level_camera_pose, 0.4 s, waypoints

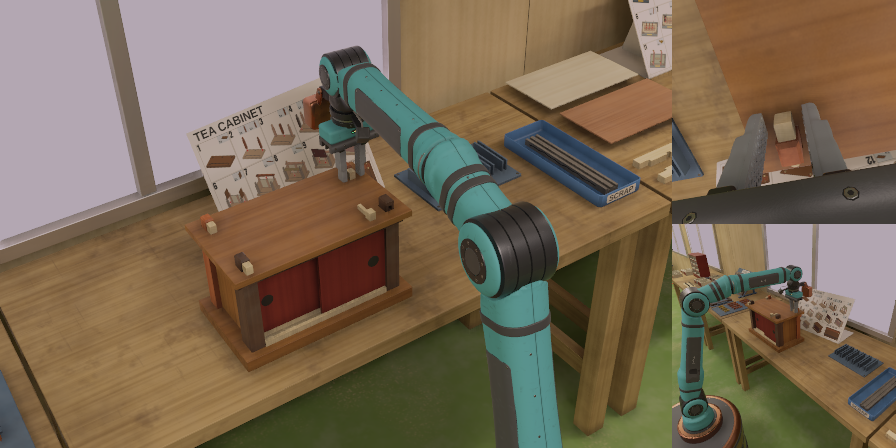R -20 1008 1536, 0 100 0, -85 0 -52, 30. Base. Camera 2042, -3 59 80, 100 5 0
R495752634500600500415500448030 B500500500

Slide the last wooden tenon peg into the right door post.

R495749633
